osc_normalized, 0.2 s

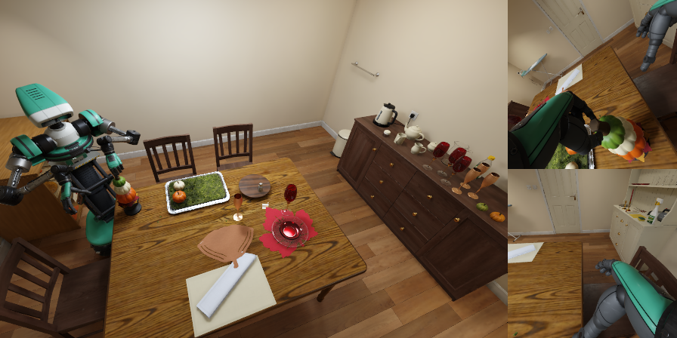R 566 -210 335, 50 30 -82, 51 -86 0, 96, tips 15 -23 117, 21 117 118, 4 117 119, -13 118 115, -28 115 95. L 538 23 358, 0 0 -100, -92 40 0, 14, tips 16 -24 124, 16 -62 125, 7 -44 69, -10 -41 62, -21 -41 56. Base. Camera 1799 -390 1414, -38 63 -68, 83 55 5

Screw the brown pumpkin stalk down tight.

[0.000, 0.000, 0.000, 0.000, 0.000, 0.000, -1.00, 0.000, 0.000, 0.000, 0.000, 0.000, 0.000, 0.000, 0.000, 0.000, 0.000, 0.000, 0.000, 0.000, 0.000, 0.000, 0.000, 0.000, 0.000, 0.000, 0.000, 0.000, 1.00, 0.000, -0.057, -0.007, 0.008, 0.055, -0.008, 0.000, 0.000, 0.000, 0.000, 0.000, 0.000, 0.000, 0.000, 0.000, 0.000, 0.000, 0.000]
